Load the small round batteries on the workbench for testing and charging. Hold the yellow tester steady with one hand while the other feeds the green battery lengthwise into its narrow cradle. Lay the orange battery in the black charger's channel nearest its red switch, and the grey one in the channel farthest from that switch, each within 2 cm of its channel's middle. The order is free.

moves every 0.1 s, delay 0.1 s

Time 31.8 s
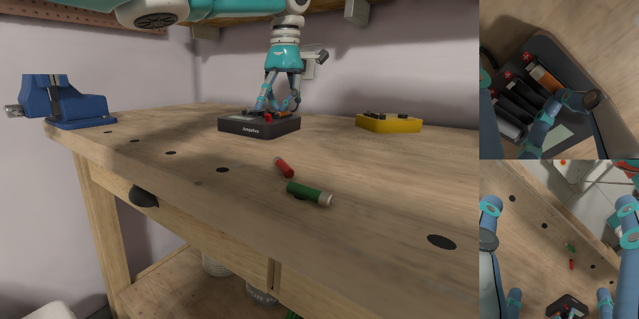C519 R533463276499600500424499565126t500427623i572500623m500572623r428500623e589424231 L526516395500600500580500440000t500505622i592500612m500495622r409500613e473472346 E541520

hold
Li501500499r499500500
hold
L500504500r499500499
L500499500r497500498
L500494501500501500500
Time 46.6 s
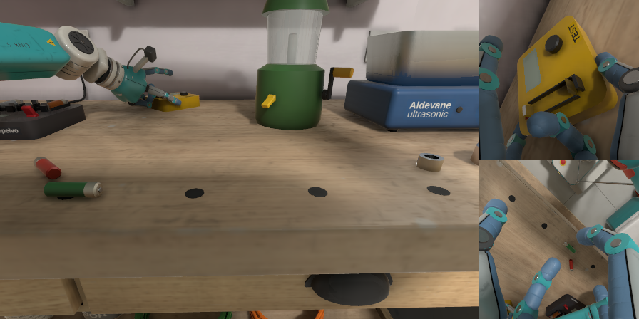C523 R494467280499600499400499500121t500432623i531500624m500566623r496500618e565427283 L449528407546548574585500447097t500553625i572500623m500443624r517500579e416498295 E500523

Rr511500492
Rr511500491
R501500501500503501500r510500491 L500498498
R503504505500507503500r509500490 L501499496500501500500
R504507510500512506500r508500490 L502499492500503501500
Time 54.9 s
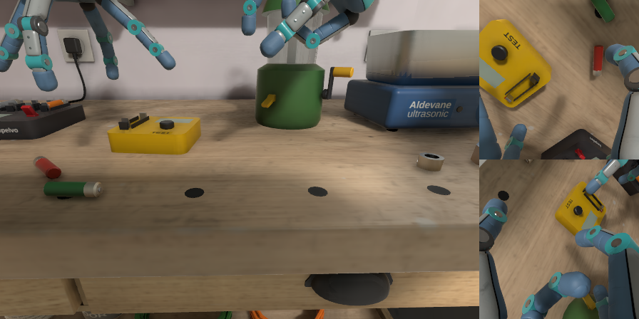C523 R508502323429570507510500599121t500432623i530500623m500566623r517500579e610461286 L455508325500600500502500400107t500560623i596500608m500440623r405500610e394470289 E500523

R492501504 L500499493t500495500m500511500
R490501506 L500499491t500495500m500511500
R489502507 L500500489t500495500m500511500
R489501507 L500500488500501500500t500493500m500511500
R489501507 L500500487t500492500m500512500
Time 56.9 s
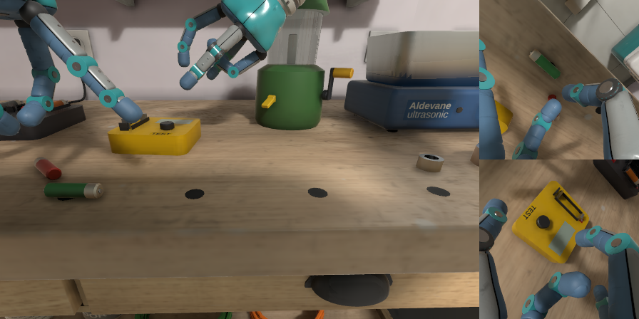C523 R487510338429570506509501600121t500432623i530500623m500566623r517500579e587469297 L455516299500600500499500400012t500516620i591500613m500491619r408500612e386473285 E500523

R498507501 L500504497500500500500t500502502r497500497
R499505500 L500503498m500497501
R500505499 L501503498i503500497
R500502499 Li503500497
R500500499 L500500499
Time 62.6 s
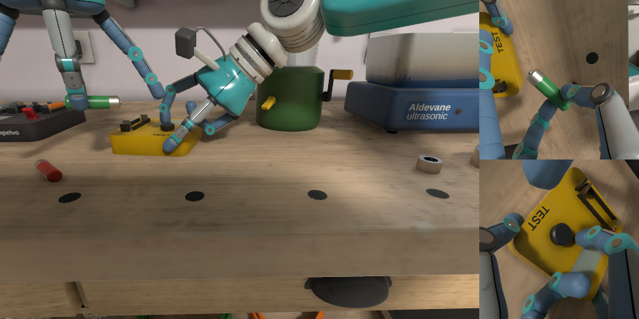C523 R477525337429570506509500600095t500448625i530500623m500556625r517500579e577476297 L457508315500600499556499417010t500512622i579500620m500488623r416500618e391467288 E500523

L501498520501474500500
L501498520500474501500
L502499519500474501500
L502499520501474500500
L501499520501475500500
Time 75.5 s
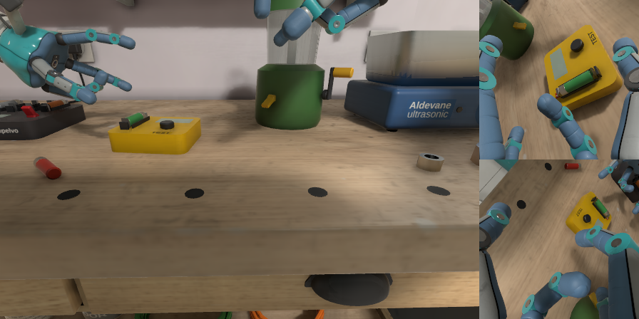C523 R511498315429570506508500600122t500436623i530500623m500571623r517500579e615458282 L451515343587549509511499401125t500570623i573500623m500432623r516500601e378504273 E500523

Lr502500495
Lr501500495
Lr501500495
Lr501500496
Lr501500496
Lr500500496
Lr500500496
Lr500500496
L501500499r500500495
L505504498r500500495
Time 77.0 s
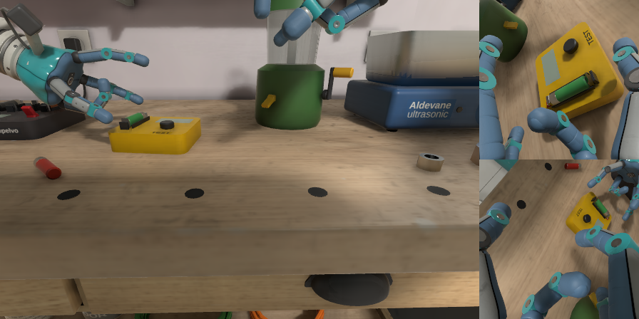C523 R511498315429570506508500600122t500436623i530500623m500571623r517500579e615458282 L456522342587549509510500401125t500570623i573500623m500432623r518500582e380508273 E500523

L506512499
L504510499
L502505499
hold
hold
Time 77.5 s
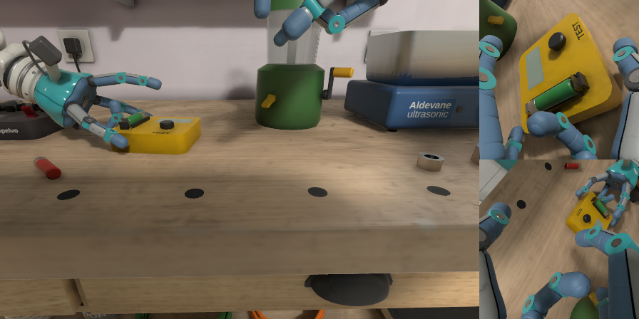C523 R511498315429570506508500600122t500436623i530500623m500571623r517500579e615458282 L459528342587549509510500401125t500570623i573500623m500432623r517500579e382512272 E500523

Lt500492500m500505500
Lt500489501m500515503
Lt500489501m500515503
Lt500489500m500515502
Lm500511500
Lt500493499m500511500
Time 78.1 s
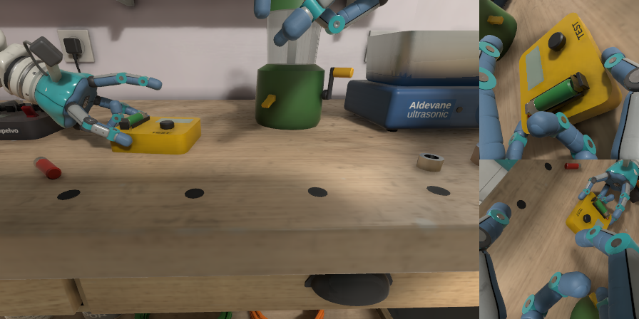C523 R511498315429570506508500600122t500436623i530500623m500571623r517500579e615458282 L459528342587549509510500401098t500558623i573500623m500446625r517500579e382512272 E500523

Lt500489498m500515500
Lt500486498
Lt500484498
Lt500483500
Lt500483502
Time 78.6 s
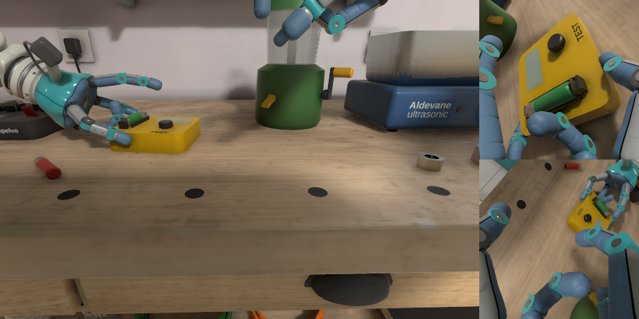C523 R511498315429570506508500600122t500436623i530500623m500571623r517500579e615458282 L459528342587549509510500401097t500554621i573500623m500444625r517500579e382512272 E500523

hold
hold
L500498501500499500500
L500498504500498500500
L500498509500496500500
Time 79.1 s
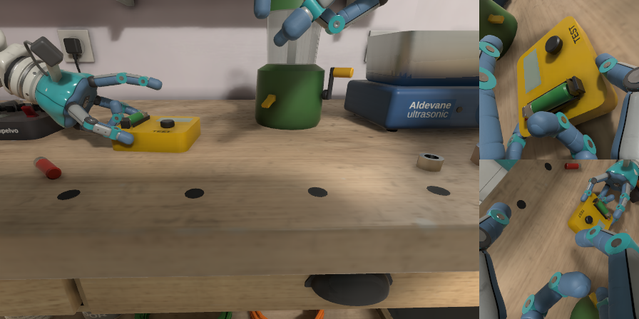C523 R511498315429570506508500600122t500436623i530500623m500571623r517500579e615458282 L459528343587549510511500401096t500552624i573500623m500442625r517500579e382512272 E500523

L500498513500494500500
L500498518500492500500
L501498523501490500500
L501498528500488500500
L501498531500486501500
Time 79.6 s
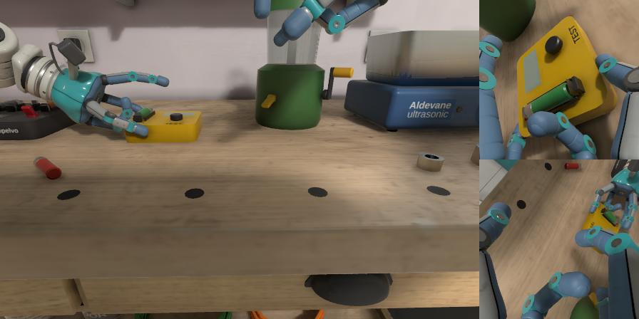C523 R511498315429570506508500600122t500436623i530500623m500571623r517500579e615458282 L460528353584549522525500403096t500552624i573500623m500442625r517500579e384511275 E500523

L501498533500485501500
L500498533501485500500
L499499533501486500500
L498498533500486500500
L496498533500485500500
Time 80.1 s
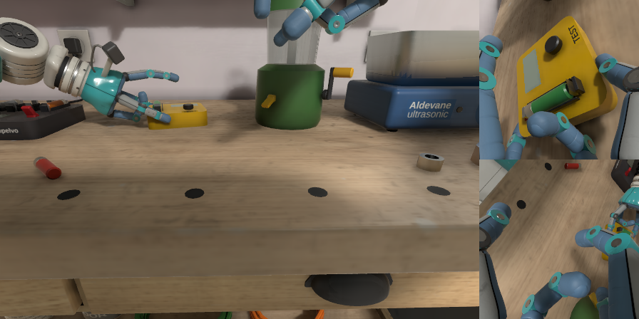C523 R511498315429570506508500600122t500436623i530500623m500571623r517500579e615458282 L459528373575549545551500414096t500552624i573500623m500442625r517500579e392508282 E500523

L494499533500485500500
L492498532500486500500
L491498532501486500500
L491499532501486500500
L491498531500487501500
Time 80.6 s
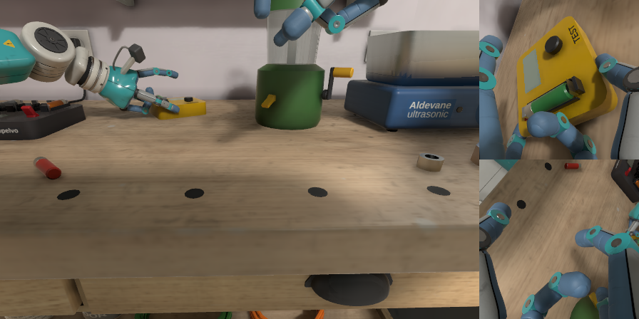C523 R511498315429570506508500600122t500436623i530500623m500571623r517500579e615458282 L454528392561549563572500431096t500552624i573500623m500442625r517500579e401504288 E500523

L492498528500488501500
L493498525500489500500
L494498520501491500500
L495499515501493500500
L497499510501495500500
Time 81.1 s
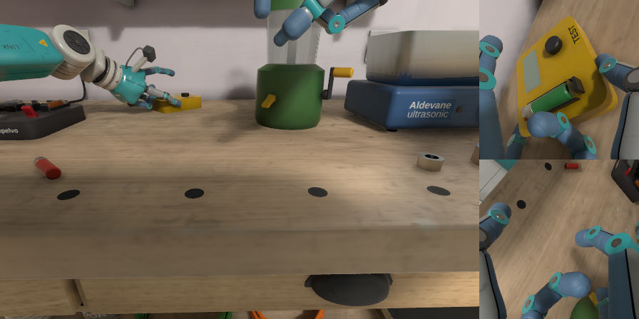C523 R511498315429570506508500600122t500436623i530500623m500571623r517500579e615458282 L450528404548549573583500445096t500552624i573500623m500442625r517500579e412499294 E500523

L499498506500497500500
hold
L500498500
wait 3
Lt500510500m500497501
Lt500513499m500501502
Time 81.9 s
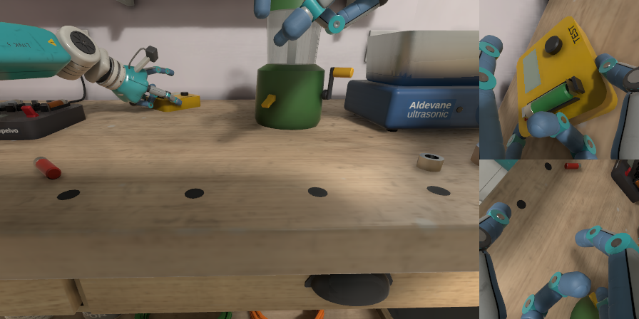C523 R511498315429570506508500600122t500436623i530500623m500571623r517500579e615458282 L450528406546549574585500447097t500552624i573500623m500442625r517500579e415498295 E500523

Lt500516497m500503502
L500499499t500512498m500499501
Lt500505500m500496500
Lt500499501m500494499
Lt500496501m500491498
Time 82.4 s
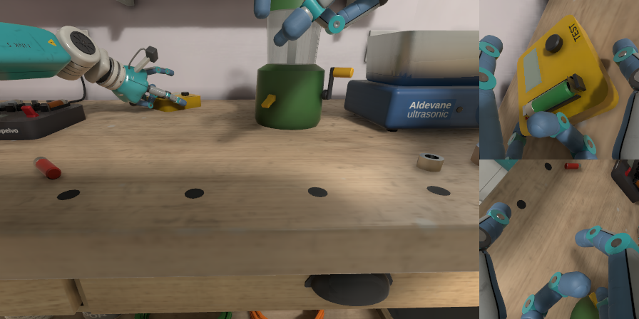C523 R511498315429570506508500600122t500436623i530500623m500571623r517500579e615458282 L450528406546549574585500447117t500569622i573500623m500439626r517500579e415498295 E500523

Lt500496501m500491498
Lm500493498
hold
Lm500498499
hold
L500497499
L498491497
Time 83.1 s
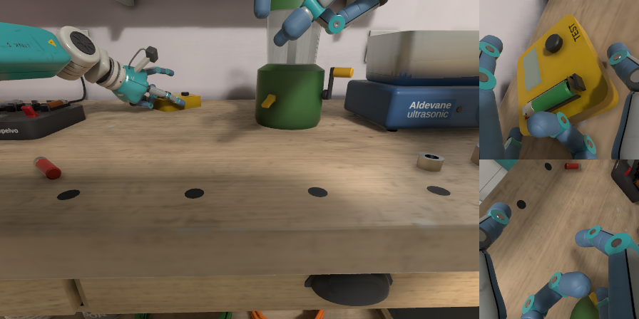C523 R511498315429570506508500600122t500436623i530500623m500571623r517500579e615458282 L450528406546549574585500447122t500565623i573500623m500429624r517500579e415498295 E500523

L497483494
L494476490499500501500
L492472486497500502500
L488469479494500504500
L485468474491500506500
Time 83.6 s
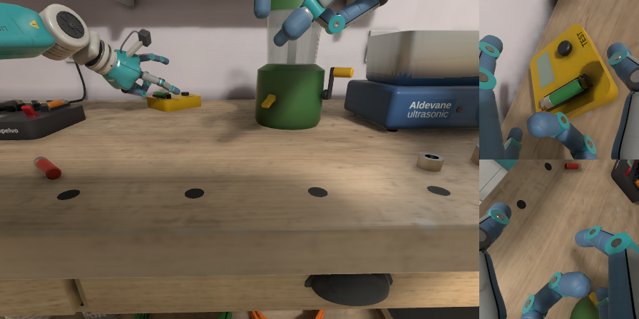C523 R511498315429570506508500600122t500436623i530500623m500571623r517500579e615458282 L447518401545552573585500447122t500565623i573500623m500429624r517500579e402493292 E500523

L483467472489500507500
L483469472489500506500
L487476478491501505500
L491483485494501504500
L496491492
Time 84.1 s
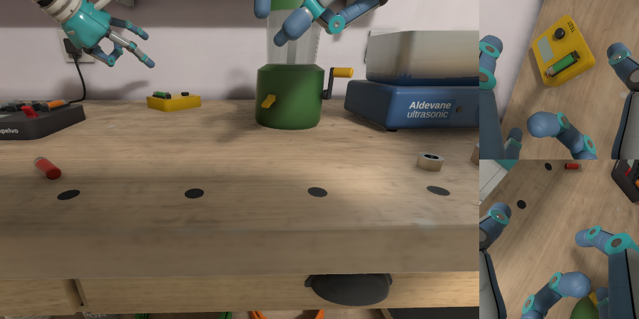C523 R511498315429570506508500600122t500436623i530500623m500571623r517500579e615458282 L439505389539567563585500448122t500565623i573500623m500429624r517500579e393483289 E500523

hold
hold
hold
hold
hold
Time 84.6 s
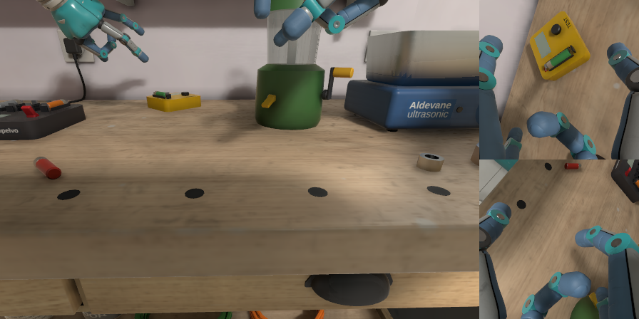C523 R511499315429570506508500600122t500436623i530500623m500571623r517500579e615458282 L438503387538569561585500447122t500565623i573500623m500429624r517500579e392481288 E500523

hold
hold
hold
hold
hold
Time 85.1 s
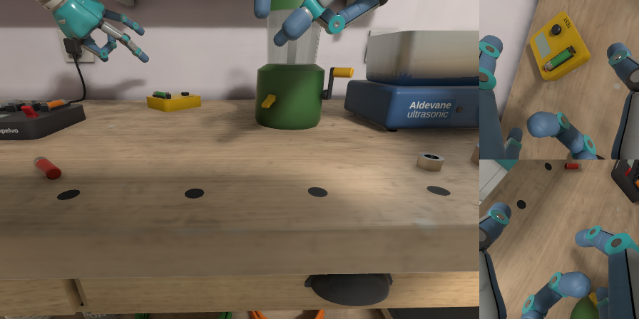C523 R511498315429570506508500600122t500436623i530500623m500571623r517500579e615458282 L438503387538569561585500447122t500565623i573500623m500429624r517500579e392481288 E500523

done
